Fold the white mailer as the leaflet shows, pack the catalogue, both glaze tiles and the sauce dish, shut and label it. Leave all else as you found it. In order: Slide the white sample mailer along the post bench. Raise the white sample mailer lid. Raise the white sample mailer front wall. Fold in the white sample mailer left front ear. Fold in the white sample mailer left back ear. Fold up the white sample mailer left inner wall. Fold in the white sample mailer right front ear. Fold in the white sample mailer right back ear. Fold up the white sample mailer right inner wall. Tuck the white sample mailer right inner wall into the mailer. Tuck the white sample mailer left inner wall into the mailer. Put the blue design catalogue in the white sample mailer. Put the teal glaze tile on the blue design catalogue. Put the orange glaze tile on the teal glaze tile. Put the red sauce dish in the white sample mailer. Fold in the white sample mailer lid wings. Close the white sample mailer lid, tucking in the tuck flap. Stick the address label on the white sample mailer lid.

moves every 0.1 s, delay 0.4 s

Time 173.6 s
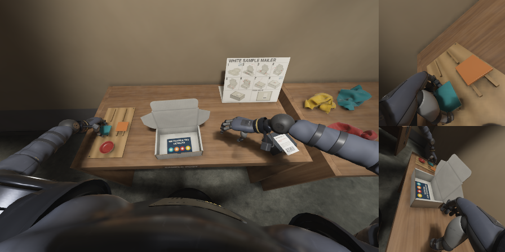C558 R550636322488599506414486549072t515503624i521590626m504590626r488592621l473593608e631567256 L363671352500600500502500400045t515496625i515416626m506456572r490460564l479461557e374588257 E508557

L515473490
L530482481i501522497m500500497r500499497l500500498
L544488474
L551492470m500500497l500499498e496492477
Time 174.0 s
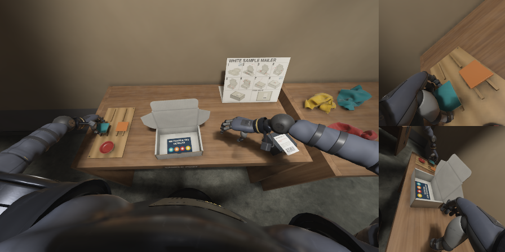C558 R550636322488599506414486549072t515503624i521590626m504590626r488592621l473593608e631567255 L363663351500600500502500400044t515494625i515415625m506456568r490460561l479460555e371583256 E508557

L551492470e502511471
L549493469m500499498r500499499l500499499e506520468
L549492470e508521472
L550493471e510521476
